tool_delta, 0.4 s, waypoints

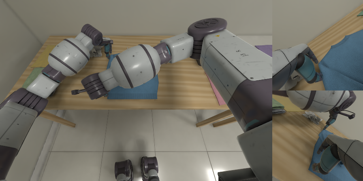R -180 550 325, 0 100 0, -6 0 100, 25, tips 22 26 153, 22 90 155, 9 54 93. L -209 550 653, 0 100 0, -7 0 -100, 27, tips 21 -25 154, 22 -90 155, 9 -55 93. Base. Head -6 60. Camera 1382, 0 86 50, 100 0 0

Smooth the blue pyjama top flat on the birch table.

R500501522500500500501t500500500i500500500m500500500 L502500523500500500499t500500500i500500500m500500500 B500500500
